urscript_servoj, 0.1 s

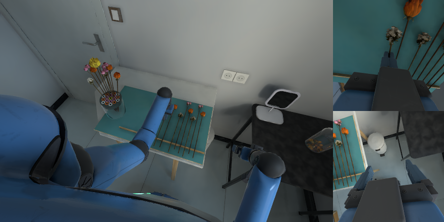R joints 1 -9 134 0 -93 -1, 460 -220 179, 53 0 -85, 0 -100 0, 94. L joints 1 22 77 0 -97 2, 581 229 51, 5 1 -100, 6 -100 -1, 4. Torso joints 737. Base. Head 22 54. Camera 99 27 833, 54 22 -81, 37 -93 0
servoj([0.0134, -0.1610, 2.3396, 0.0029, -1.6174, -0.0087]) # right
rq_move(0) # right
servoj([0.0240, 0.3846, 1.3519, -0.0069, -1.6872, 0.0315]) # left
rq_move(245) # left
set_torso([0.737])
set_base([0.000, 0.000, 0.0000])
set_head([0.3827, 0.9427])

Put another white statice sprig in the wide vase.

servoj([0.0125, -0.1615, 2.3405, 0.0022, -1.6177, -0.0081]) # right
servoj([0.0442, 0.3030, 1.5866, -0.0243, -1.7006, -0.0016]) # left
rq_move(255) # left
set_base([0.000, 0.000, 0.0001])
